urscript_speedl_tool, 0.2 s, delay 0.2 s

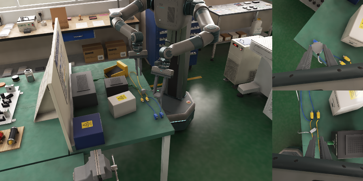R -11 814 1356, 2 97 -26, -100 0 -6, 13. L 104 812 1097, -21 91 -37, -87 0 49, 38. Base. Camera 968, -2 58 82, 100 4 0

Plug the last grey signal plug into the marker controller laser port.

speedl(in_tool([-0.008, -0.044, 0.052, -0.18, 0.00, 0.70]), a=5) # right
rq_move(229) # right
speedl(in_tool([0.000, 0.000, 0.000, 0.00, 0.00, 0.00]), a=5) # left
rq_move(200) # left
set_base([0.000, 0.000, 0.00])
